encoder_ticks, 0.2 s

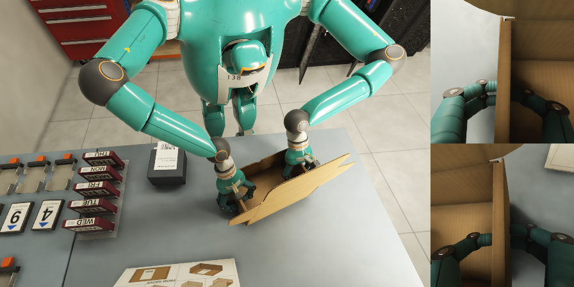R joints 97 52 -116 104 -128 34 0, 519 -140 27, 43 19 -88, 18 -98 -13, 19, tips 0 -18 126, 12 17 128, -12 18 129. L joints 78 38 -87 102 -133 78 6, 492 90 19, 44 11 -89, 14 -99 -6, 4, tips 0 14 129, 12 -7 130, -12 -6 130. Torso joints 484. Base. Camera 690 -252 717, -52 12 -85, 27 96 -3
3151,2638,732,3235,591,2438,2048,19,0,-18,126,12,17,128,-12,18,129,2939,2485,1062,3213,530,2938,2122,4,0,14,129,12,-7,130,-12,-6,130,484,0,0,2048

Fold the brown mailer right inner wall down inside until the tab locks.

3154,2634,735,3236,592,2440,2050,3,0,-9,123,12,2,122,-12,2,122,2932,2485,1051,3212,509,2934,2129,0,0,1,121,12,3,124,-12,3,124,484,0,0,2048
